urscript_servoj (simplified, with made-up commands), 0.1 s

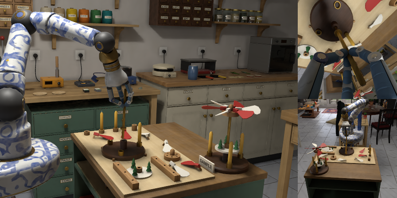R joints 105 -40 75 121 60 66 -66, 474 5 213, 35 10 -93, 91 21 36, 4, tips 0 -8 145, 10 6 146, -9 5 146. Torso joints 540. Base. Camera 0 -1167 519, 43 87 -22, 90 -44 4
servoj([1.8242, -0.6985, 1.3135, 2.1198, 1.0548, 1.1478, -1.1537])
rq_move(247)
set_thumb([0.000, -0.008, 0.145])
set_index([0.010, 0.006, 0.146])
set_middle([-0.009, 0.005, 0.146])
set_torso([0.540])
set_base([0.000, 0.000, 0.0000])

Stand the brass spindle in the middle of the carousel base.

servoj([1.8171, -0.7018, 1.3085, 2.1232, 1.0561, 1.1448, -1.1540])
rq_move(255)
set_thumb([0.000, 0.001, 0.140])
set_index([-0.008, -0.002, 0.134])
set_middle([0.010, -0.001, 0.135])
